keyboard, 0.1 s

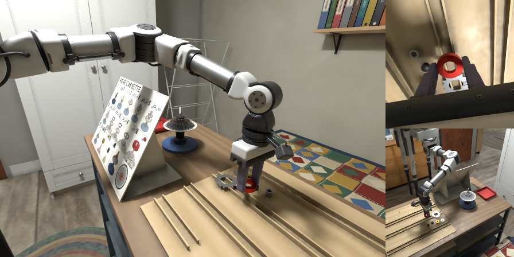R 153 313 409, -1 100 -1, -82 -1 -57, 43. Base. Camera 377, 1 38 93, 100 -3 0

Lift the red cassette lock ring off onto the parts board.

> a1 f7 x10
